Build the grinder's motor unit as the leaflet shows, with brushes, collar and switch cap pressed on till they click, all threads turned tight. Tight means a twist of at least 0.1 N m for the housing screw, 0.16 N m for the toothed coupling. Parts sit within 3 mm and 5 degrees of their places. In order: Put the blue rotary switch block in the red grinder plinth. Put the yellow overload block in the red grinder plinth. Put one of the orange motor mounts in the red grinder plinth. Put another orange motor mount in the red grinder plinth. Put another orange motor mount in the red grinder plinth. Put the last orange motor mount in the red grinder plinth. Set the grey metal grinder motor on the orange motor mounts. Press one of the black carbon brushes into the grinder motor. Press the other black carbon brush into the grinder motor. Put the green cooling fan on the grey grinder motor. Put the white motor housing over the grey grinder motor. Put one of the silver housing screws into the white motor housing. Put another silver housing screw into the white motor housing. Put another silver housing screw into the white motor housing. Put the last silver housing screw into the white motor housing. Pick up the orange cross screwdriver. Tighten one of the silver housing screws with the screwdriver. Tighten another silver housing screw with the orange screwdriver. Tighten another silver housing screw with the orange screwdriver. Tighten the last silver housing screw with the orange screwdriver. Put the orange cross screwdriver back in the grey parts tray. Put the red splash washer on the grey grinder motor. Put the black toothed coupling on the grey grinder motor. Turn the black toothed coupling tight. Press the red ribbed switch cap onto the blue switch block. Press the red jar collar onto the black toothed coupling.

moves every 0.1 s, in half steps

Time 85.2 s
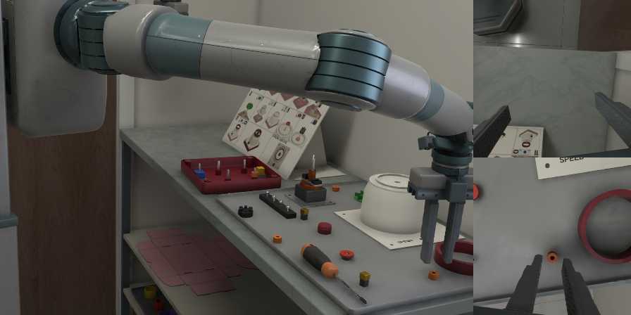C517 R599630531500600501599500512030e539536476 L453577748500600500441500581128e369520735

R498534502
R496546501498500502500
R496546499
R498532498
hold
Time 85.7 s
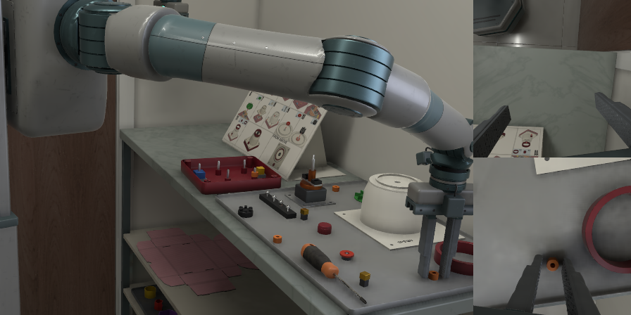C517 R599638531499600499599501512030e541538478 L453577748500600500441500581128e369520735

R498506500
R498500500500500498483
hold
hold
R498498500
hold
R498498500500500500495
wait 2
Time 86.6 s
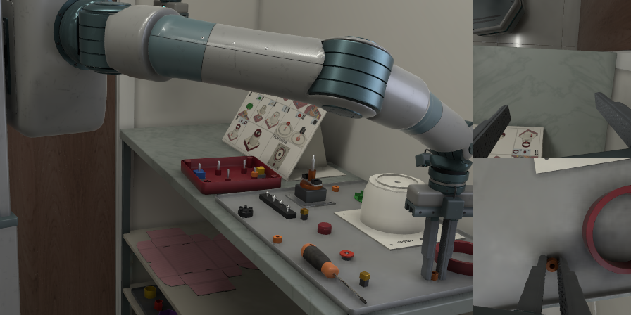C517 R599639531500600500599500512017e541538478 L453577748500600500441500581128e369520735

R490482500
R477468504
R455454524
R434450547
R419454577e505480505
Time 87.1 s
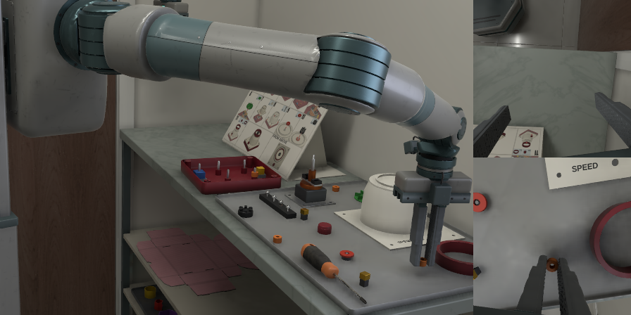C517 R592633535501600500599499512017e539537475 L453577747500600500441500581128e369520735

R413460598e512480525
R410466612500498502500e525482543
R413472618e529486552
R415476621e533488563
R416480623e537486576
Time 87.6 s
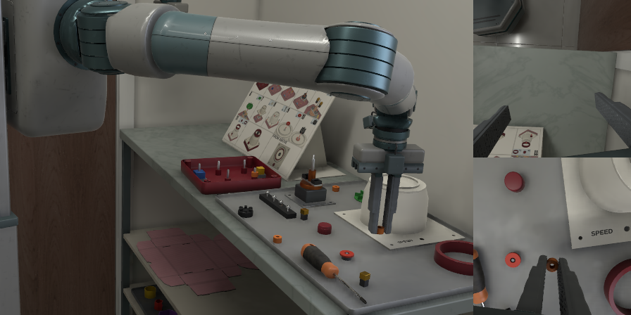C517 R576627557500600499599500513017e543533482 L453577748500600500441500581128e369520735

R418482625
R420484628
R420486628502500500500
R422488628
R422488628e532492616
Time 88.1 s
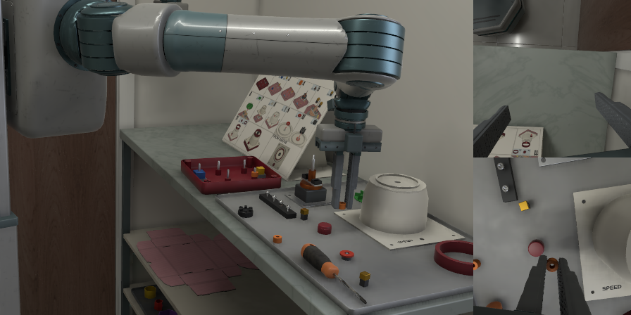C517 R561624583500600499599500513017e550532500 L453577748500600500441500581128e369521735

R424488628e528492623
R423490630e523490630
R425492631
R425492631
R427490631
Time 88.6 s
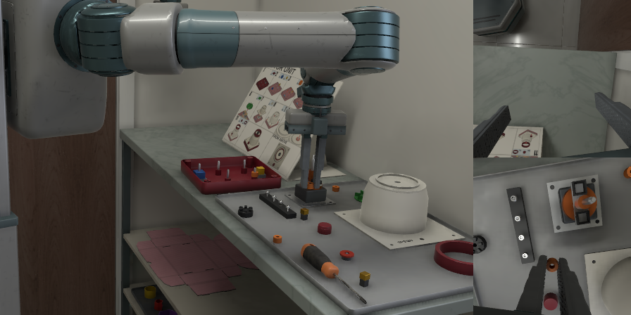C517 R547623609500600499599500513017e555530525 L453577748500600500441500581128e369521735

R428492629
R428496629e490504643
R428496629e482502643
R427496631502498500500
R427500631
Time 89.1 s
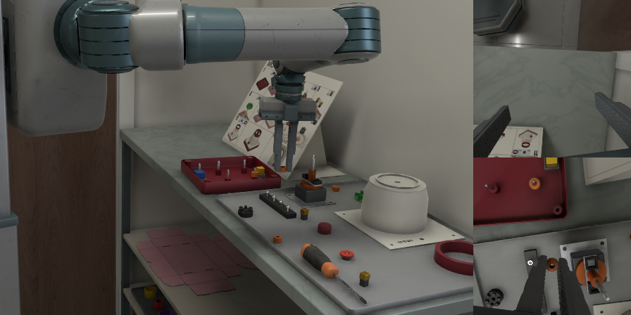C517 R533622635500600499599500513017e553530553 L453577748500600500441500581128e369520735

R429498631
R429500631
R429502629
R429506629
R432508628
